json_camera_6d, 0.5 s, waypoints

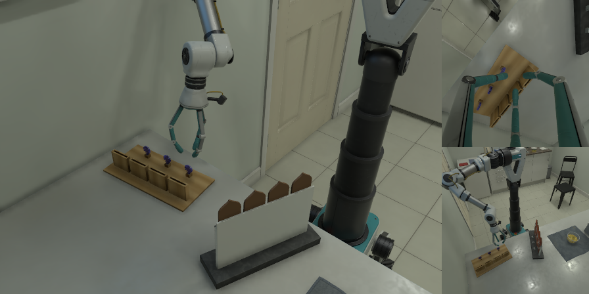R -94 9 1280, -10 90 43, -47 34 -81, 40, tips 0 -26 199, 23 13 199, -23 13 199. Base. Camera 1682, -1 -79 -61
{"arm": {"position": [-0.094, 0.009, 1.280], "rotation": [0.875, 0.287, -0.389, -0.472, 0.339, -0.814], "gripper": 0.040, "thumb": [0.000, -0.026, 0.199], "index": [0.023, 0.013, 0.199], "middle": [-0.023, 0.013, 0.199]}, "base": [0.000, 0.000, 0.000]}

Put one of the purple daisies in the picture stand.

{"arm": {"position": [-0.108, 0.030, 1.324], "rotation": [0.832, 0.334, -0.443, -0.538, 0.287, -0.793], "gripper": 0.040, "thumb": [0.000, -0.027, 0.199], "index": [0.023, 0.013, 0.199], "middle": [-0.022, 0.013, 0.199]}, "base": [0.000, 0.000, 0.000]}
